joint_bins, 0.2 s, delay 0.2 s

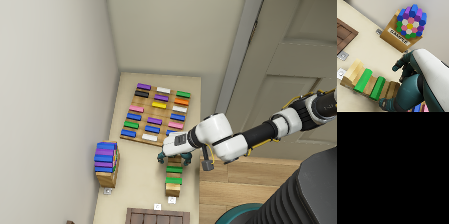R joints -16 22 119 2 -68 36, 368 -340 95, 3 4 -100, 92 -38 1, 42, tips 15 8 124, 15 85 125, 6 44 74, -10 41 64, -22 40 59. Torso joints 451. Camera 533 33 1040, -19 -50 -85, -95 32 2

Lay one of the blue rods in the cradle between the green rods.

127 151 107 143 148 141 111 128 128 128 128 128 128 128 128 128 128 128 128 129 127 128 128
